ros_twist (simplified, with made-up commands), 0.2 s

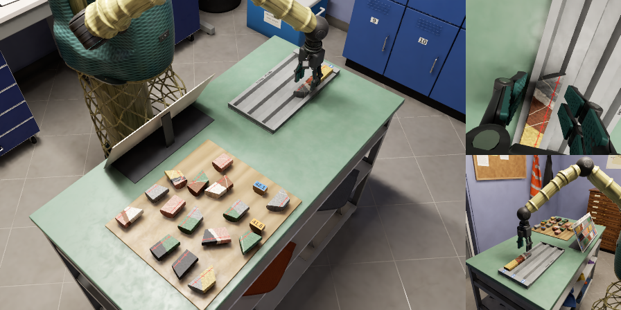R 756 167 93, 0 0 -100, -99 14 0, 59. Base. Camera 1223 -1081 1210, -35 54 -77, 84 54 0

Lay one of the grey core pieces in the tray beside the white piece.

twist: {linear: {x: 0.075, y: -0.222, z: 0.052}, angular: {x: 0.00, y: -0.01, z: 0.04}}
gripper: {position: 0.059}
cmd_vel: {linear: {x: 0.000, y: 0.000}, angular: {z: 0.00}}
